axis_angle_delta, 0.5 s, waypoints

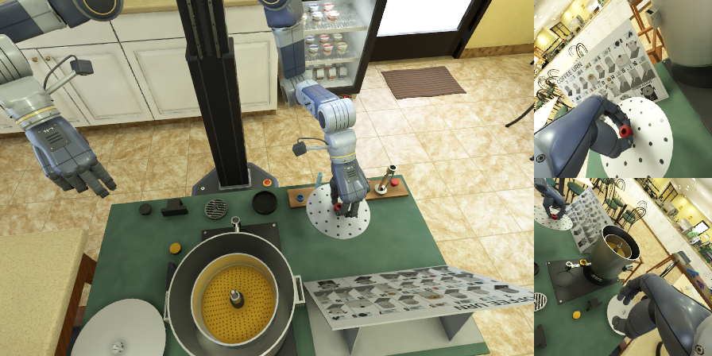R 482 -186 367, 0 0 -100, 81 58 0, 28, tips 15 25 124, 23 69 126, 6 68 126, -10 40 66, -21 39 60. L 487 322 181, 1 0 -100, -96 -27 -1, 16, tips 15 -30 124, 24 -59 126, 6 -62 125, -10 -43 56, -22 -42 51. Base. Camera 830 113 807, -59 4 -81, 10 100 -2

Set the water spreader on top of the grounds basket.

right position: 0.0 0.0 0.0; gripper: 2.9; middle: 0.0 0.0 0.0; ring: 0.0 0.0 0.0; little: 0.0 0.0 -0.1
left position: 5.4 -6.6 13.4; rotation: -0.41 0.86 -0.30 0.2; gripper: 0.2; thumb: 0.1 -0.8 -0.2; index: 0.0 0.3 -0.1; middle: 0.0 0.4 -0.1; ring: -0.1 0.0 0.0; little: 0.0 0.0 0.0
base: 0.0 0.0 0.0
